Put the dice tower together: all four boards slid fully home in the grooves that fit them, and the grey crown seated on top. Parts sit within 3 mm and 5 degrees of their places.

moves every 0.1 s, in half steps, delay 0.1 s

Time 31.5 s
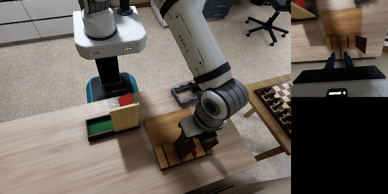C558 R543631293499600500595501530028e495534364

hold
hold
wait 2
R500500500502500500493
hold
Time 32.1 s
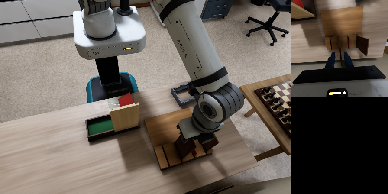C558 R543633293499600500595501530028e496535363

hold
R500500500500500500493
hold
R500500500500500500494
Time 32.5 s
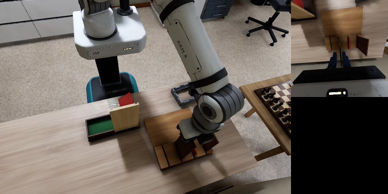C558 R543633293500600500595500530014e496536363

hold
R500498502500500500497
hold
hold
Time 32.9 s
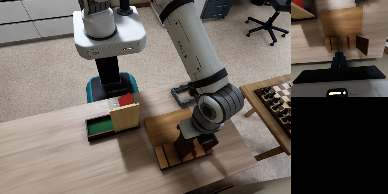C558 R543633293500600501595500530003e496536363

R500496500
R500476500500500500497
R499450502
R486424511498500500500
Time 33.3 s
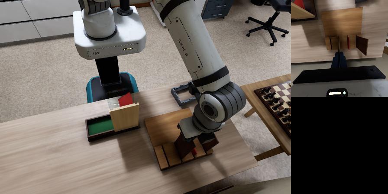C558 R543630293499600500595500530003e496535363

R469412526
R452406538498500499500
R442408549498500499500
R435412555498500499500
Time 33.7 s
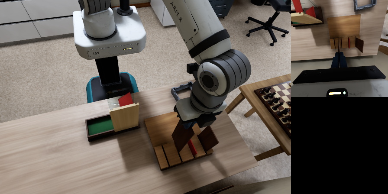C558 R536613299500600499595500530003e490524371

R431416557498500500500
R430420560498500499500
R428424560
R425426563498500499500
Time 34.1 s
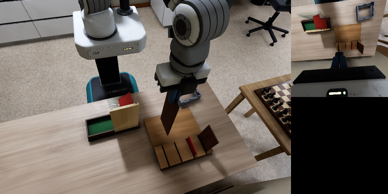C558 R523597310502600496595500530003e478509385

R425430563
R421434566498500500500
R422440568498500500500
R425456565498500500500
